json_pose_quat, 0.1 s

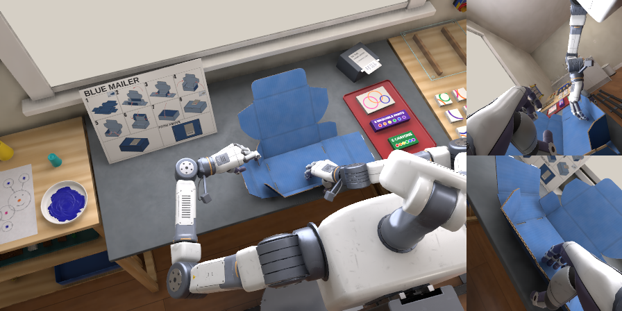R 383 -51 19, -3 0 -100, 87 50 -3, 58, tips 15 10 124, 21 83 125, 4 84 126, -12 84 121, -27 86 109. L 445 178 168, 7 -71 -70, -6 70 -71, 29, tips 16 -17 107, 16 -77 108, 6 -44 75, -10 -40 66, -21 -39 59. Base. Camera -97 369 1349, 44 -11 -89, -24 -97 0
{"right": {"position": [0.383, -0.051, 0.019], "rotation": [0.014, -0.501, -0.866, 0.010], "gripper": 0.058, "thumb": [0.015, 0.010, 0.124], "index": [0.021, 0.083, 0.125], "middle": [0.004, 0.084, 0.126], "ring": [-0.012, 0.084, 0.121], "little": [-0.027, 0.086, 0.109]}, "left": {"position": [0.445, 0.178, 0.168], "rotation": [0.019, -0.043, 0.921, -0.387], "gripper": 0.029, "thumb": [0.016, -0.017, 0.107], "index": [0.016, -0.077, 0.108], "middle": [0.006, -0.044, 0.075], "ring": [-0.010, -0.040, 0.066], "little": [-0.021, -0.039, 0.059]}, "base": [0.000, 0.000, 0.000]}

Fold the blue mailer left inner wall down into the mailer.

{"right": {"position": [0.382, -0.054, 0.009], "rotation": [0.025, -0.501, -0.865, 0.023], "gripper": 0.063, "thumb": [0.015, 0.011, 0.125], "index": [0.022, 0.082, 0.125], "middle": [0.004, 0.094, 0.128]}, "left": {"position": [0.445, 0.205, 0.175], "rotation": [0.019, -0.044, 0.926, -0.374], "gripper": 0.028, "thumb": [0.016, -0.017, 0.106], "ring": [-0.010, -0.040, 0.065]}}
